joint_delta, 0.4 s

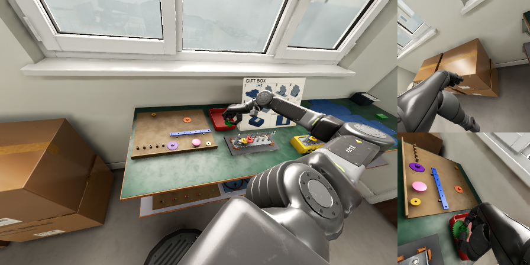R joints 111 111 -112 93 112 -47 -41, 344 -595 83, 6 5 -100, 98 21 7, 2, tips 18 34 106, 18 58 108, 7 44 63, -10 43 56, -22 42 51. L joints 110 66 -84 128 72 -83 63, 450 241 248, 0 0 -100, -100 0 0, 96, tips 15 12 123, 21 -106 124, 4 -106 125, -13 -107 122, -28 -104 102. Torso joints 198. Base. Head -46 41. Camera 119 -62 562, 43 -54 -73, -71 -70 10

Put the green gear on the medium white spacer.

R485625586498536379398498t501507497i502491496m500501499r500500500l500500500 L501500501500500500500500 B500500500
